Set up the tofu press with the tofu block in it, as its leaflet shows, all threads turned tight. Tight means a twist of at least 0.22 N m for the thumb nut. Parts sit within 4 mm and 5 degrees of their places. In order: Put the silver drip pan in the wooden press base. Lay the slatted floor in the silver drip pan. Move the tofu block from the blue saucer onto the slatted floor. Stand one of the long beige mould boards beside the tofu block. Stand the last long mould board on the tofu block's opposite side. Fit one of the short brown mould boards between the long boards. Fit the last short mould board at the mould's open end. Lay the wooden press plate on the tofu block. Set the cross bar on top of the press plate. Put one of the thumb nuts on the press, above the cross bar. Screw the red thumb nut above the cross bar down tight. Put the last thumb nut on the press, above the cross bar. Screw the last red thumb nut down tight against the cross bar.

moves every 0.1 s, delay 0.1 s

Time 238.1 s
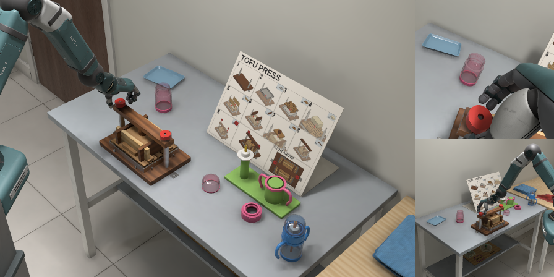C540 R433798646485596522582500557048t514515624i521578625m504578625e393673578

R499500502490485493500
R499500502491485492500
R498499502492485492500
R498500501493484492500
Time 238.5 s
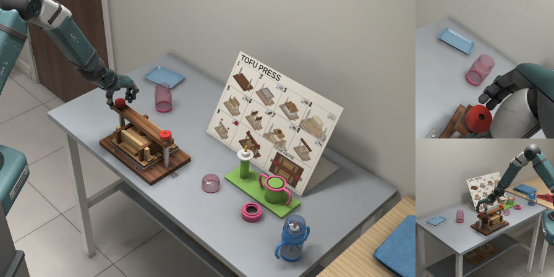C540 R433798646491599509569500572048t514515624i521578625m504578625e392673578

R498500501493484491500
R498500501494485491500
R498500501494485491500
R498500501495485491500t501505500i500495500m500495500
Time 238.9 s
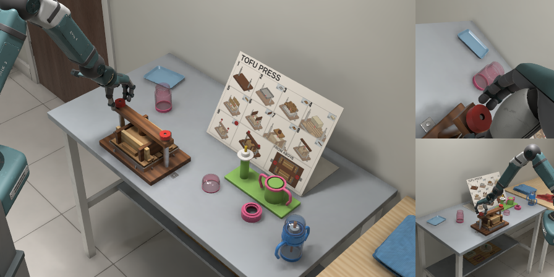C540 R432798646504600498551500586048t514515624i521578625m504578625e391673579

R498500501495485490500
R497500500496486491500i500495500
R498500500498491494500t500504500i500495500m500495500
Ri500495500
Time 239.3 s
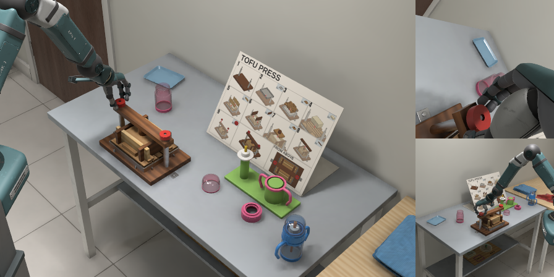C540 R432798646518598494531500595038t515520624i521573625m504573625e390673579

Rt500503500i500495500m500496500
Rt500503500i500495500m500495500
Rt500503500i500499500
Rt500499500m500495500
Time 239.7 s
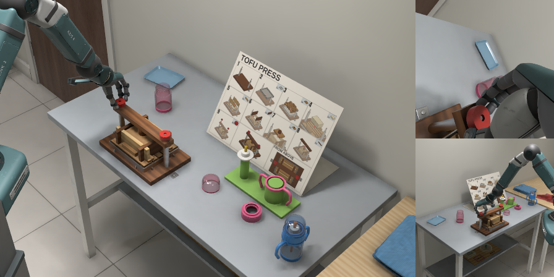C540 R432798646519598494530500595030t515523624i521569626m504567625e390673579

Rt500501500i500498499m499500500
Rt501512498i500490498m500497499
R500500500500501501500t502523494i499483495m500493497
R501500500501505504500t503530490i499479493m501490496
R501500500503510507500
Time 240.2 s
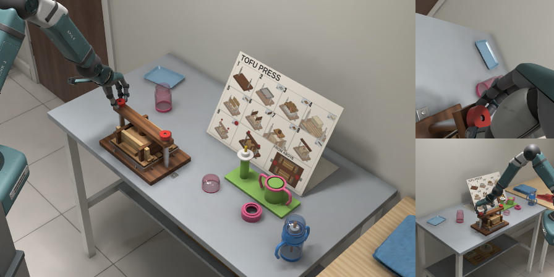C540 R432798646517598494533500594026t514525624i521567625m504566625e390673579

R502499499504513508500t504530490i499478493m500490497
R502499499504514509500i499479493
R502500499504514509500t507530489m500489496
R503500498505514508500
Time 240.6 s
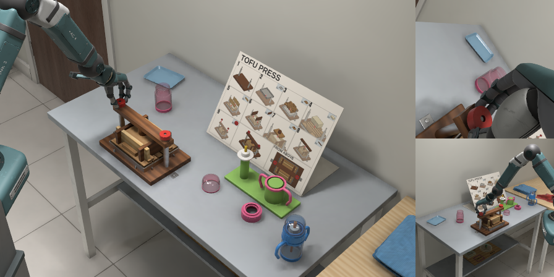C540 R432798647503600498551500586026t510525624i521565625m504566625e391673579

R503500498505514507500
R503500498505513507500t511531489i499481493
R503500497506514507500
R503500497507514507500
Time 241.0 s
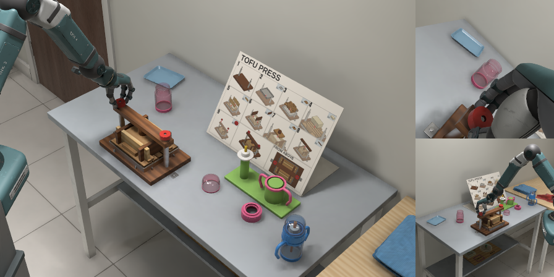C540 R432798647493600507567500575025t511526624i522564625m504567625e392673578

R503500497507514507500
R503500497507514507500t511530490
R503500496508514507500
R503500496508513506500t513529490
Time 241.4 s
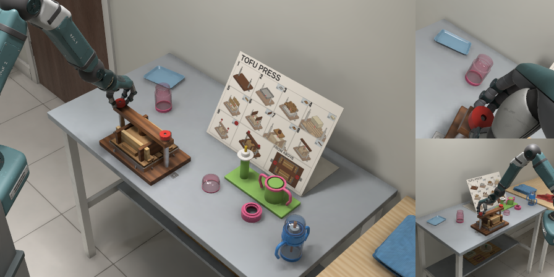C540 R432798647485597520580500560024t510526624i523563625m504567625e392673578

R503500496505508504500
Rt515530489m500487496
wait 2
Rt509516496i498491497m500493498
R503500497t499500500i500499500m501500500
Rt500498500i500502500m500502500
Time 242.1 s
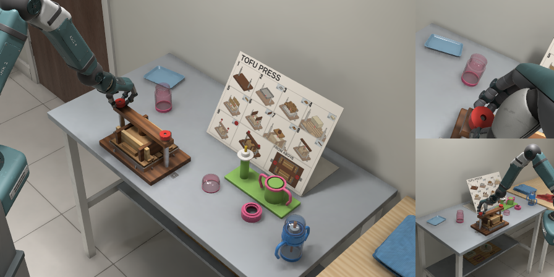C540 R432798647484596525584500555026t509525624i523564626m504568625e392673578

Rt501496500i500504500m500504500
Rt503491500i500511500m500510500
Rt505489500i499514499m500513500
Rt504493500i498510499m500509500
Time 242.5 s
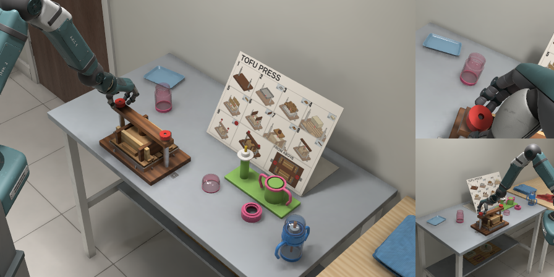C540 R433798646483595525584501554044t511517624i523575626m504577625e393673577

Rt503498501i498504500m500501500
R500499501498497498500i499499500
R499499502494490495500t502501500m500497500
R499499502491486493500t501501500
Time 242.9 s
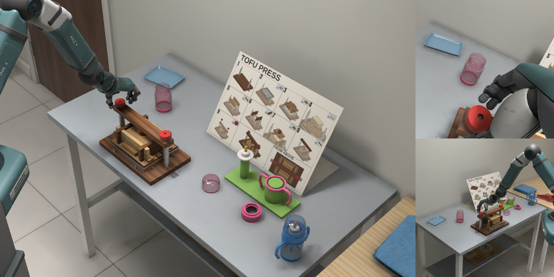C540 R433798646485597520580500560049t514515624i521578625m504579625e393673578

R499500502491485493500
R499500502492484492500
R498500502492484492500
R497500501493484492500
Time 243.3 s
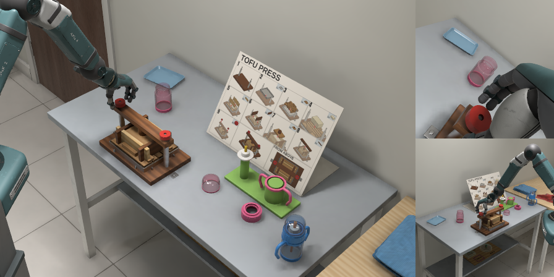C540 R433798646494600505564500577047t515516624i521578625m504578625e392673578

R498500501494484491500
R498500501494484491500
R498500501494484491500
R498500501495484490500
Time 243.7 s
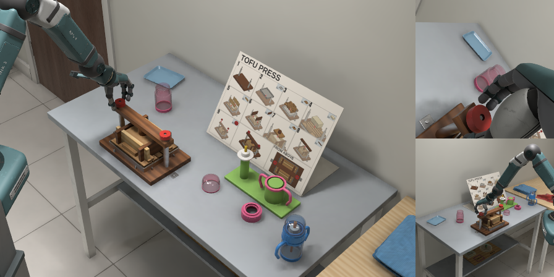C540 R432798646508600496544500590047t515516624i521578625m504578625e391673579

R498500500496485489500
R497500500497485489500t500505500i500495500m500495500
R497501500497485489500
R498501500497488491500m500495500
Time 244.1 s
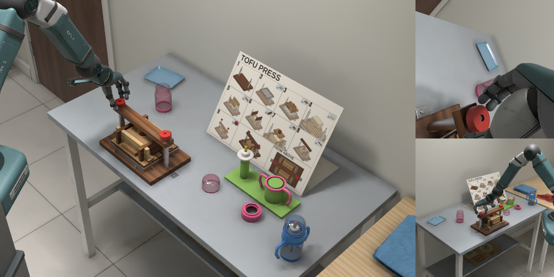C540 R432798646526596494522500598041t515519624i521574625m504574625e390673579

R499500500t500504500i500496500m500495500
Rt500504500i500496500m500495500
Rt500504500i500496500m500495500
Rt500504500i500496500m500495500
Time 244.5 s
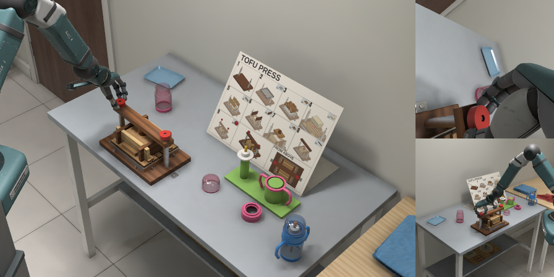C540 R432798646530595495517500598031t515523624i521569625m504568625e390673579

Rt500504500i500496500m500495500
Rt500501500i500501500m500499500
Rt501513497i499493498m500496498
Rt502526492i499485496m500492497
R501500500501503502500t504534487i499479493m500488495
R502499500502509507500
R502499500503513510500t503528490i499483494m501489496
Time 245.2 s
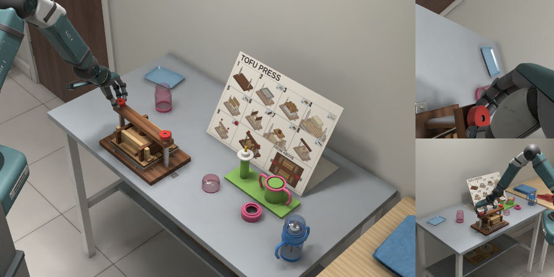C540 R432798646527596495521500598025t514526624i522567625m504566625e390673579

R503499500503514510500i499483495
R503499500503514510500t506531488i498482494m501488496
R503499499504515510500t508534486i498480493m500487495
R504499499505515509500t510535486i498481493
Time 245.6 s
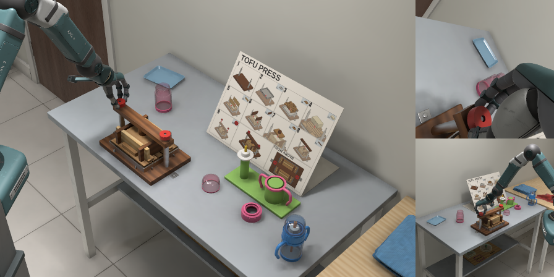C540 R432798646511599495540500591025t510526624i522565625m504566625e391673579

R504499498505515509500t512535486
R504499498505515509500t514535486
R504499497506516509500
R504499497507516508500t517535486
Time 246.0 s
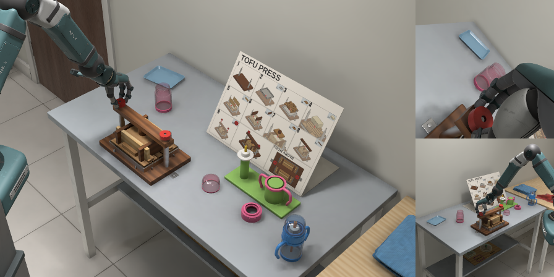C540 R432798647497600502559500581024t506526623i523564625m504567625e391673578

R504500497507515508500
R503500497507515508500t519534486
R503500497508515507500
R502500498507512505500t522534486i497481492
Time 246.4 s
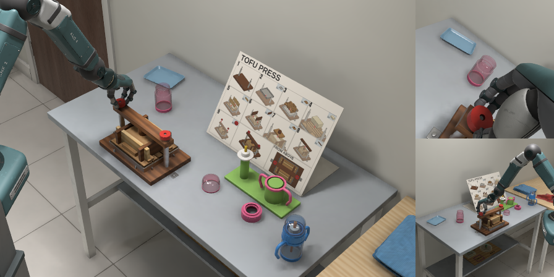C540 R432798646487598514575500566023t504528623i523565625m503566625e392673578

R502500498
R502500499501502501500t522534486i497480492
hold
hold
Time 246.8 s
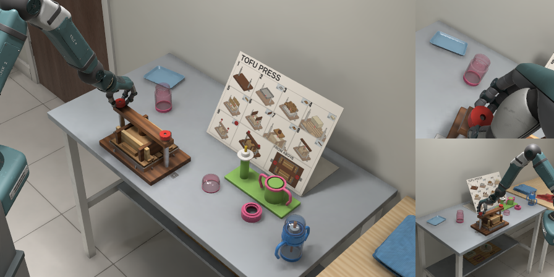C540 R432798646485597519580500560025t513527624i522565625m503567625e392673578

Rt507519495i498490497m501493498
Rt488494501i501502500m500501500
R501499495500501501500t486488503i501505501m500504501
R501500496t486488502i501506501m500506501
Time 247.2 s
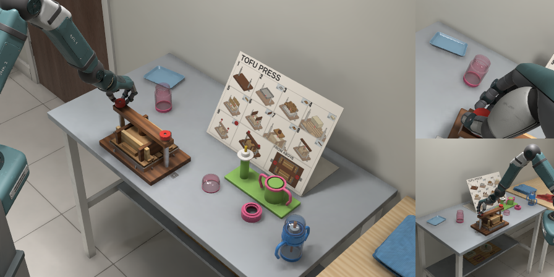C540 R432798647485597520580500560020t527531623i522564625m503567625e392673578

R502500497t490486500i500512500m500511500
R500500499t493488499i499514500m501509500
R499500500t497492499i499509500
Rt500498500i499502500m501501500
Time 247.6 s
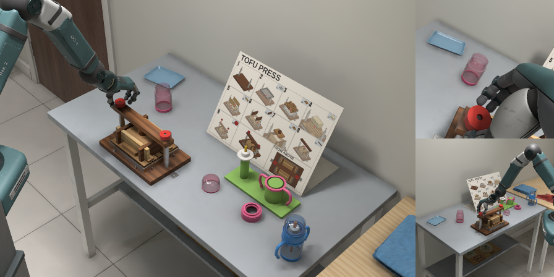C540 R433798646485597520581500559048t513515624i522578625m504577625e392673577

Rt502502500
Rt502502501
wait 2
R500487499
R498474497t500494500i500506500m500506500
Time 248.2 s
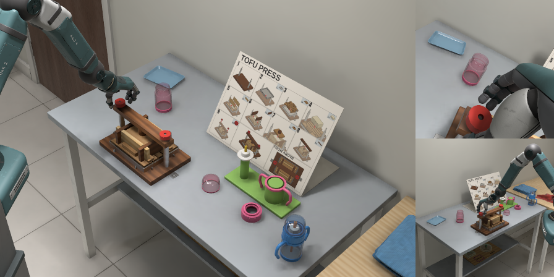C540 R433798646485597520580500559048t515515625i521578625m504578625e392672576

R494465491t500482500i500518500m500518500
R490461485t501476499i500524500m500526500
R486461478t501479498m500522500
R483463474
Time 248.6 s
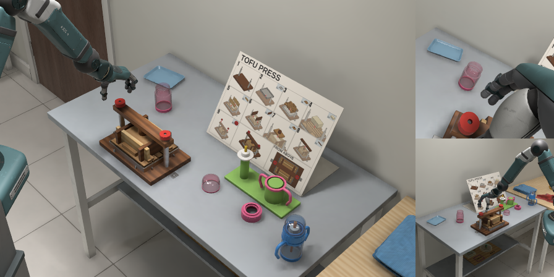C540 R430782641485597520581500559088t515496625i522599626m504599626e383661564

R485471478i500504499
R490479485
R495490493
R498497498
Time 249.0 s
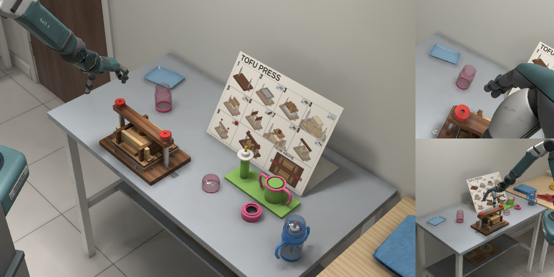C540 R424771633486597520581500559096t515488623i522605624m504606626e376655554

R500500500500500500500
hold
hold
hold
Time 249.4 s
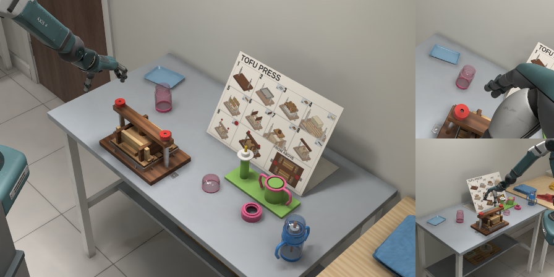C540 R424770632486597520581500559096t515488623i522605624m504606626e376655554

hold
hold
hold
hold
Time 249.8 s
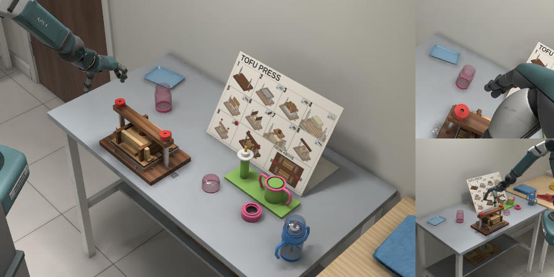C540 R424770632486597520581500559096t515488623i522605624m504606626e376655554

done
